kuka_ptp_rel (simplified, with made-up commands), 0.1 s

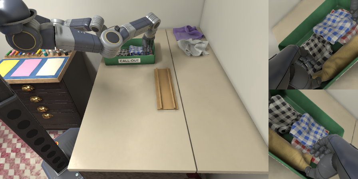R joints 23 72 -62 28 80 -73 -50, 657 -239 67, -19 -9 -98, 64 74 -19, 33, tips 15 23 124, 21 71 125, 4 71 125, -12 72 122, -27 74 110. L joints -11 58 -62 66 22 -94 95, 525 -93 66, -10 -20 -98, -85 -49 18, 33, tips 15 -23 124, 21 -71 125, 4 -71 125, -12 -72 122, -27 -73 109. Torso joints 708. Base. Camera -23 -877 641, 47 54 -70, 71 -70 -7

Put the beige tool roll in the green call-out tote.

R: PTP_REL {A1 0.18, A2 0.12, A3 0.04, A4 0.35, A5 -0.06, A6 -0.24, A7 0.23}
R: GRIP(32.8)
L: PTP_REL {A1 -0.05, A2 0.13, A3 0.11, A4 0.21, A5 0.05, A6 -0.33, A7 0.02}
L: GRIP(33.8)
